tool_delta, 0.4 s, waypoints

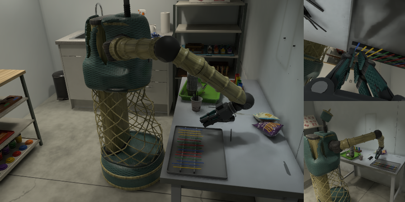R 260 705 1143, -80 58 16, -19 0 -98, 11. Base. Camera 778, -2 45 89, 100 4 0

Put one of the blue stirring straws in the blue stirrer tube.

R507502518500500500501
